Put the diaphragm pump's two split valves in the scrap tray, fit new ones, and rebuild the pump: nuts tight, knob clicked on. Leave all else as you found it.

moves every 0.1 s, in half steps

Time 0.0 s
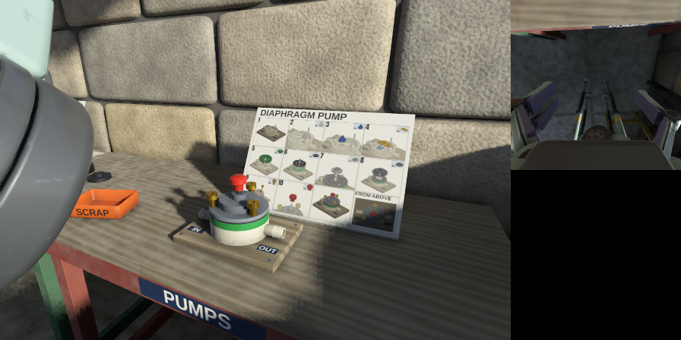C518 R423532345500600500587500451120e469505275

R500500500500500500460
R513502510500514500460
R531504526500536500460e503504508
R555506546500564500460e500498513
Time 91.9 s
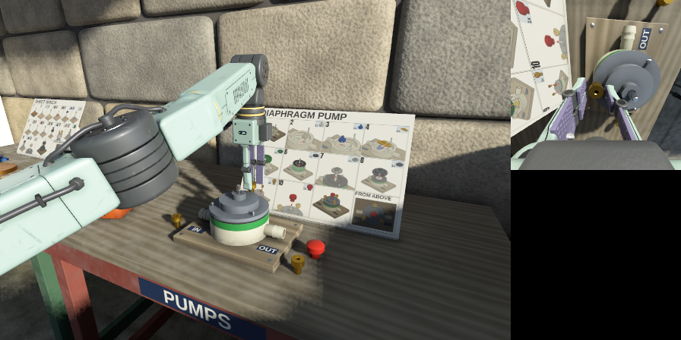C518 R497561414500600500450500413033e462524334

R497500500500626500500e498488497
R499500498500624500500
R500498500500624500500
R500500500500624500500
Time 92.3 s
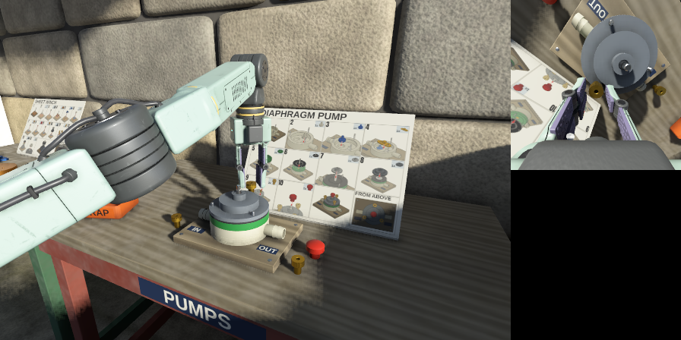C518 R497561414500600500401500484033e461522334

R500500500500628500500
R500500500500626500500
R500498500500624500500
R500500500500628500500
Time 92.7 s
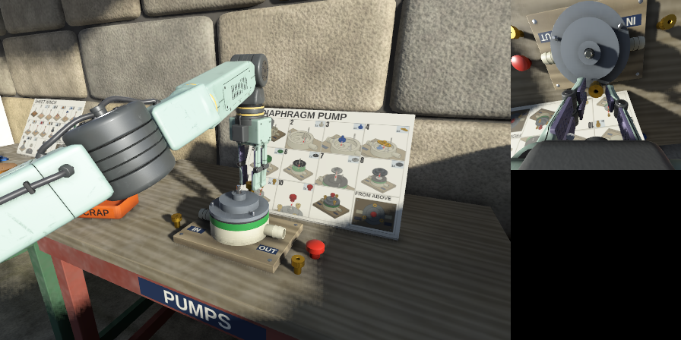C518 R497561414500600500427500568033e461521334

R500500500500628500500
R500500500500624500500
R500500500500626500500
R500500500500626500500
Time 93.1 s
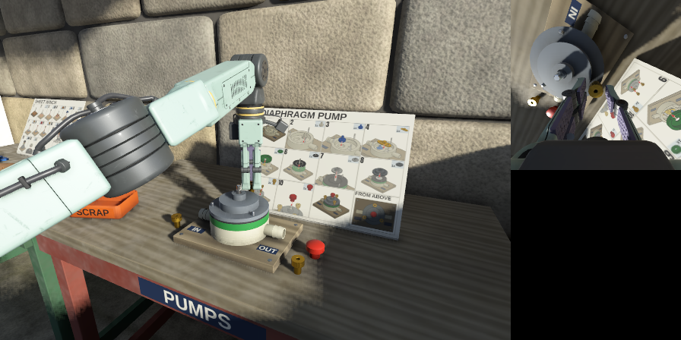C518 R497561414500600500507500600033e461520334

R500500500500626500500
R500500500500628500500
R500500500500628500500
R500500500500624500500
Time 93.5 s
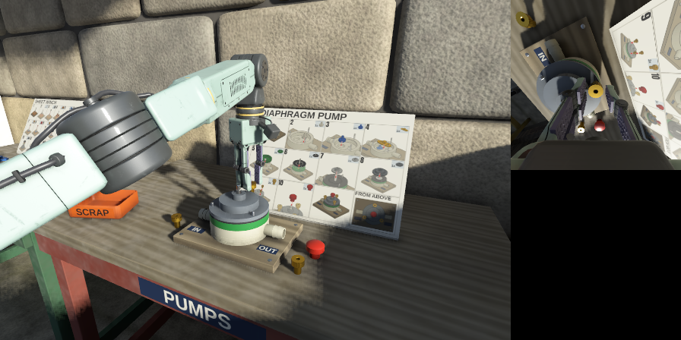C518 R497561414500600500583500556033e460519334

R500500500500626500500
R500500500500618500500
R500500500500578500500
hold
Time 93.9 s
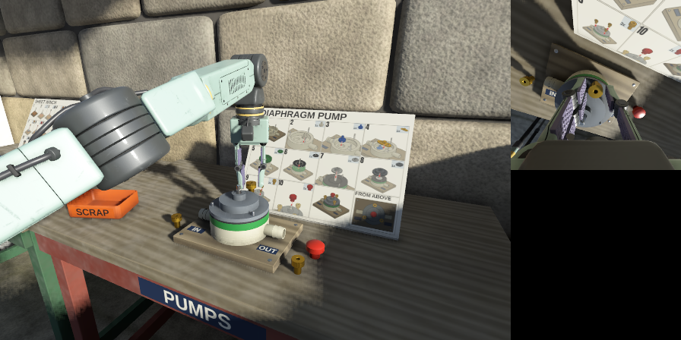C518 R497561414500600500600500492033e460517334

hold
R500500500500500500500
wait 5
R500502500
hold
hold
hold
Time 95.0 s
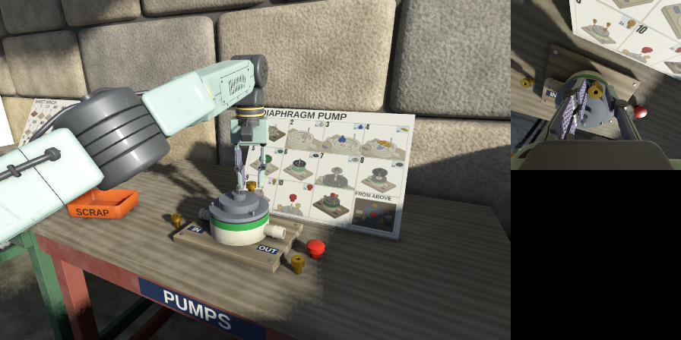C518 R497561414500600500600500492033e460518334

R500500500500496500484
R500500500500492500500
R500500500500490500500
R500500500500482500500
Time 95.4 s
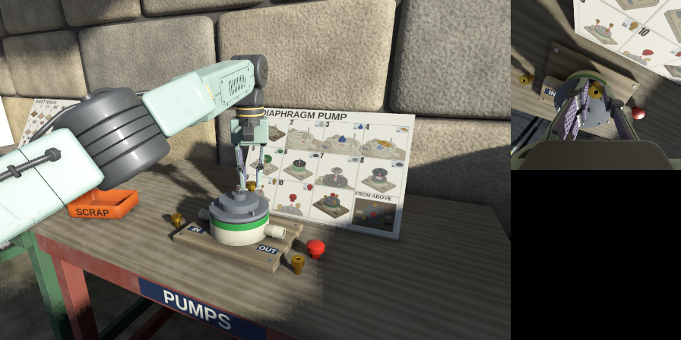C518 R497561414500600500600500498024e460518334

R500500500500446500500
R500500500500404500500
R500500500500378500500
R500498500500372500500
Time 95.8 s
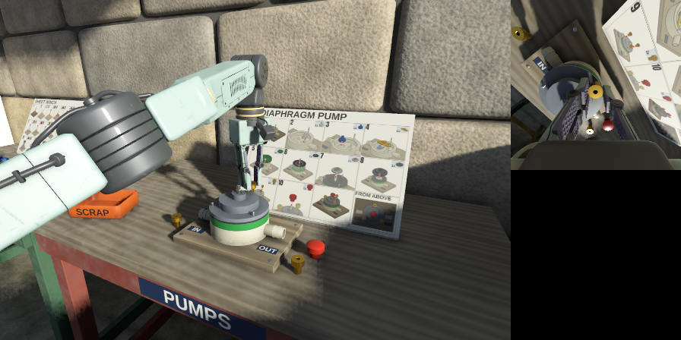C518 R497561414500600500579500562023e460519333

R500498500500376500500
R500498500500376500500
R500498500500374500500
R500498500500374500500
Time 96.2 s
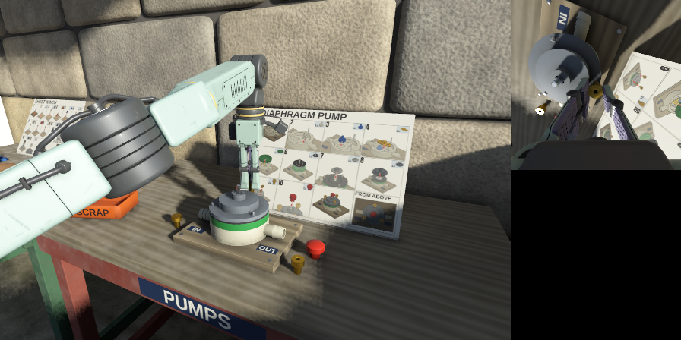C518 R497561414500600500502500600023e461520334

R500498500500376500500
R502498499500376500500
R502498499500374500500
R502498499500374500500
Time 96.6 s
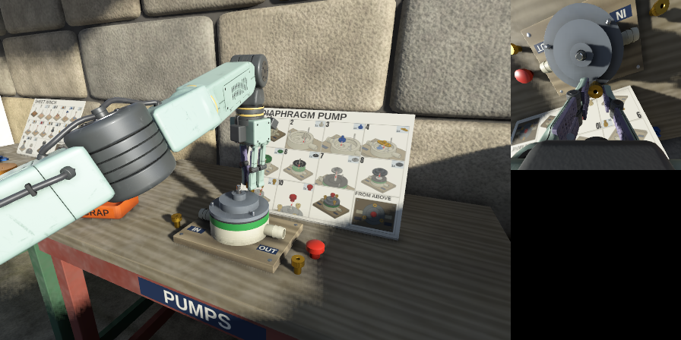C518 R497561414500600500423500564023e461521334

R502498499500376500500
R502498499500374500500
R502498499500376500500
R503498500500374500500
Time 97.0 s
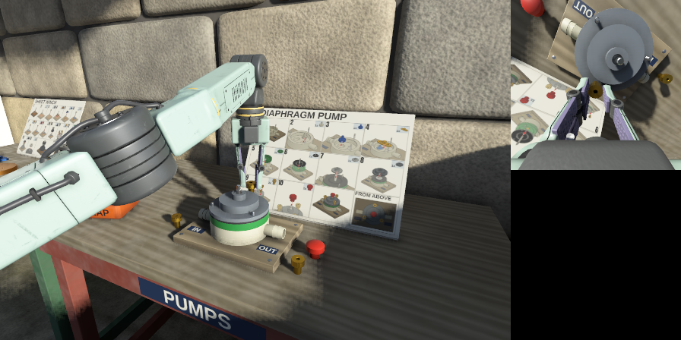C518 R496561414500600500402500481023e461522334

R503498500500374500500
R503498500500376500500
R503498500500374500500
R503498500500376500500
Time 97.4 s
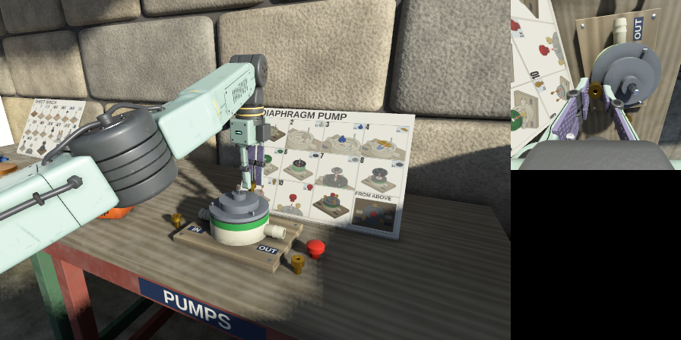C518 R496561414500600499454500411023e462523334

R503498500501378502500
R503498500501374502500
R501498502502376499500
R501498502502376499500
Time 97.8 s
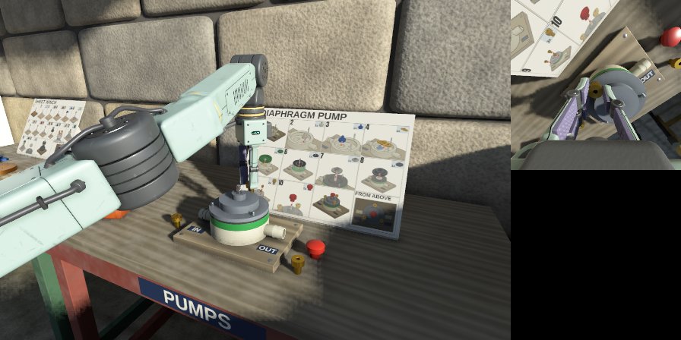C518 R497561414500600500540500408023e462524334

R501498502502376499500
R501498502500382500500
R501498502500426500500
R501498502500468500500
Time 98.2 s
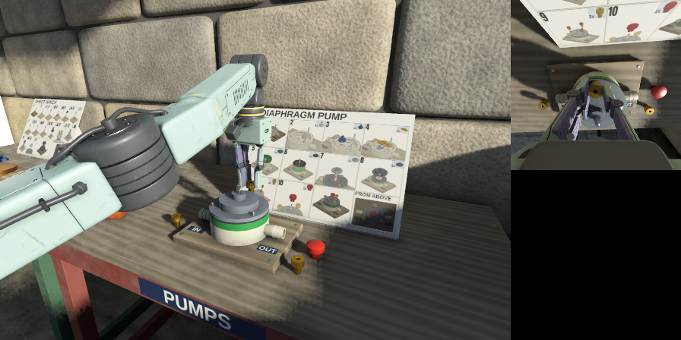C518 R497561414500600499588500452023e462525335

hold
hold
R500500500500500500500
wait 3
R500500500500506500510
R500498500502516499500
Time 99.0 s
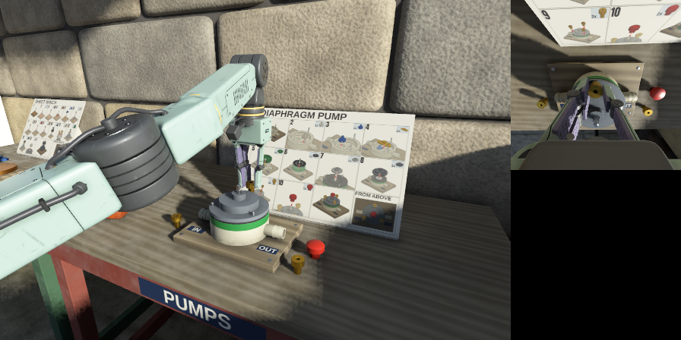C518 R497561414500600499588500453023e462525335

R501498502502556499500
R500500500500598500500
R498500501500620500500
R500500500500626500500
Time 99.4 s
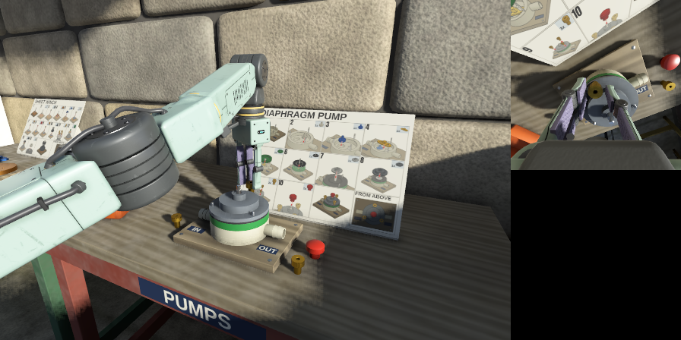C518 R497561414500600500547500412033e462524335

R500500500500626500500
R500500500500626500500
R498500501500626500500
R500500500500626500500
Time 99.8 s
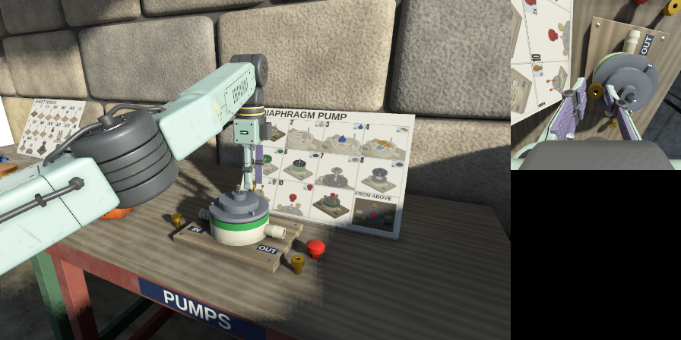C518 R497561414500600500460500408033e462524335

R500500500500626500500
R500500500500626500500
R500500500500626500500
R500500500500628500500
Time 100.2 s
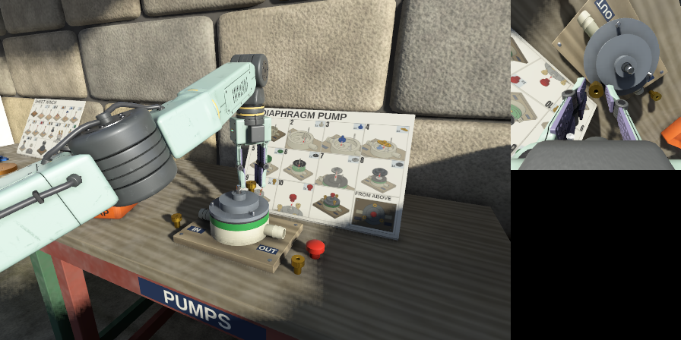C518 R497561414500600500404500474033e461523335

R500500500500628500500
R500500500500626500500
R502500499500626500500
R500500500500626500500
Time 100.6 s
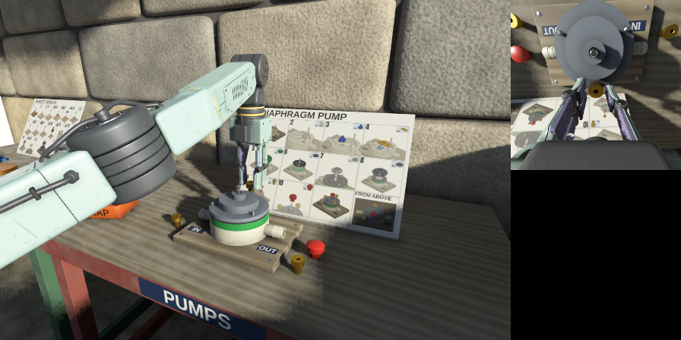C518 R497561414500600500419500559033e461522334

R500500500500628500500
R500500500499624498500
R500498500499626498500
R498498501500626500500
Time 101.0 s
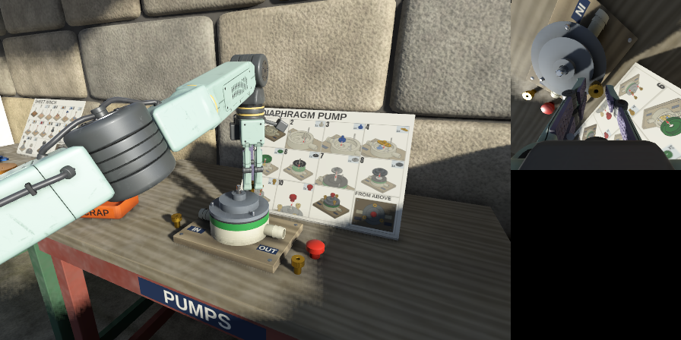C518 R497561414500600500497500600033e461521334

R500500500500626500500
R502502499500624500500
R500500500500626500500
R500500500500624500500
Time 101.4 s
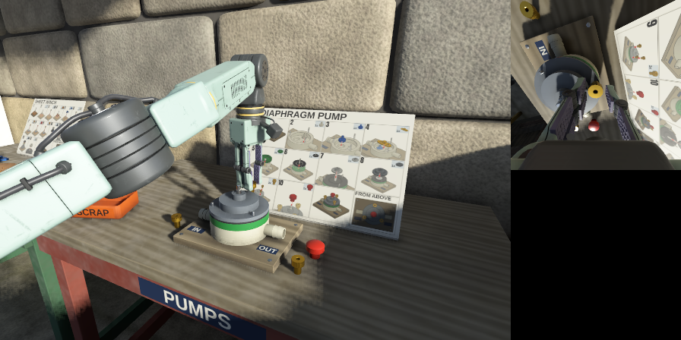C518 R497561414500600500576500565033e461520334

R500500500500626500500
R500500500500618500500
R500498500500574500500
R500500500500530500500
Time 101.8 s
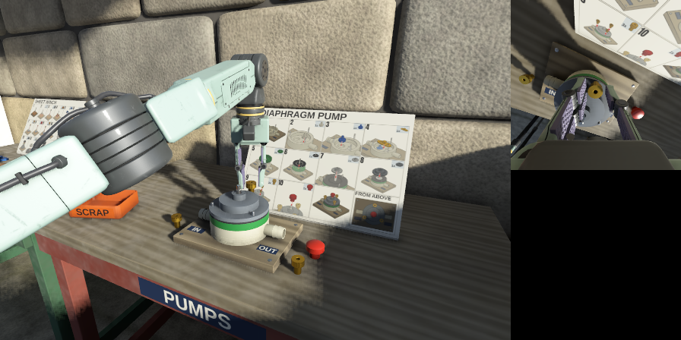C518 R497561414500600500600500494033e460519334

hold
hold
R500500500500494500484
R500500500500492500500
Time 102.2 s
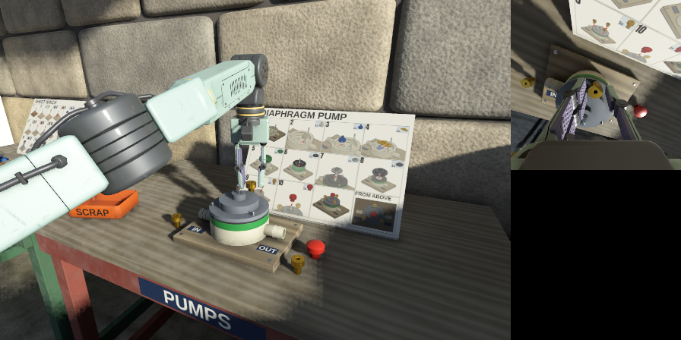C518 R497561414500600500600500493031e460519334

R500500500500490500500
R500500500500482500500
R500500500500444500500
R500500500500404500500
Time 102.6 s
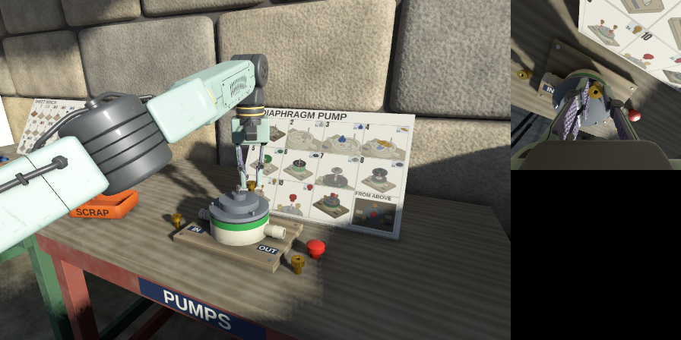C518 R497561414500600500599500512023e460519334

R500500500500382500500
R502500499500376500500
R502500499500372500500
R502500499500374500500
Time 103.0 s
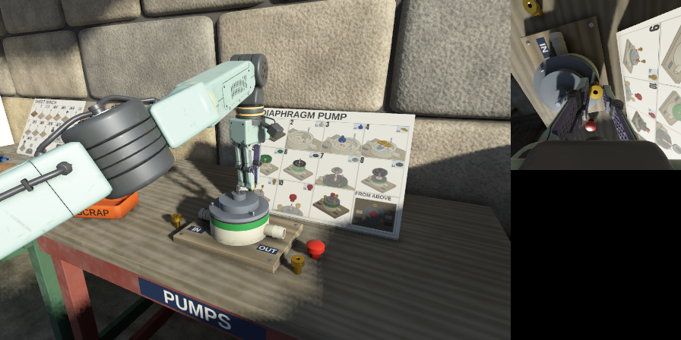C518 R497561414500600500555500583023e461521334

R502500499500374500500
R502500499500376500500
R502500499500376500500
R502500499500376500500
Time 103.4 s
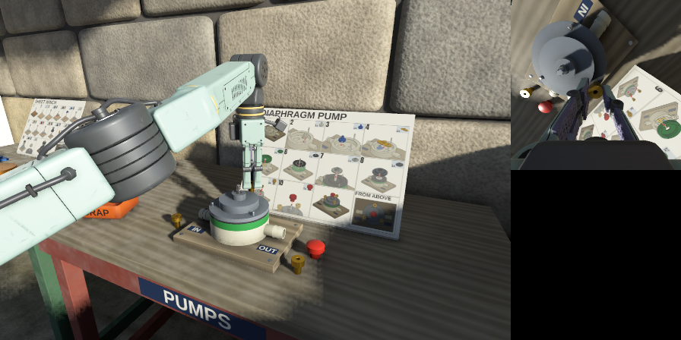C518 R496561414500600500470500595023e461522334

R503500500500372500500
R503500500500372500500
R503500500500374500500
R503500500500376500500
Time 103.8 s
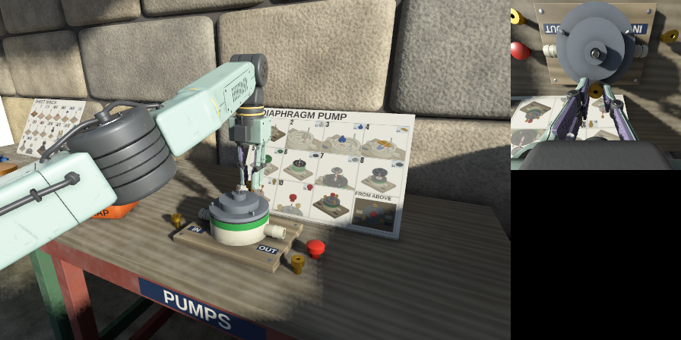C518 R496561414500600499406500535023e461523335

R503500500500376500500
R503500500502374499500
R503500500501376502500
R501500502501376502500
